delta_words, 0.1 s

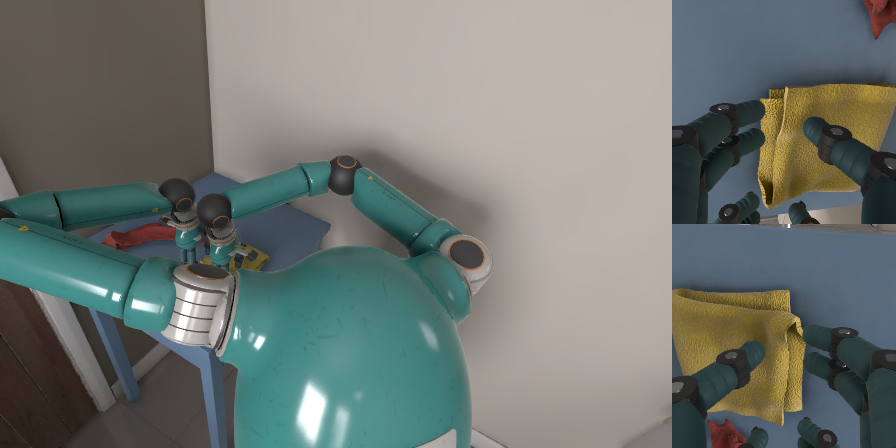R -156 671 627, 9 97 23, -31 25 -92, 27, tips 0 -22 146, 12 21 146, -12 21 147. L -243 670 662, 9 97 23, 33 -25 91, 27, tips 0 23 146, 12 -21 147, -12 -21 147. Base. Camera 1530, 10 60 79, 99 -16 0

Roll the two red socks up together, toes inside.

R right 8 up 37 away 24 tipnear 12 tipleft 4 open 3t500498500i500502500m500502500 L right 8 up 36 away 24 tipnear 12 tipleft 4 open 3t500502500i500498500m500498500 B500500500
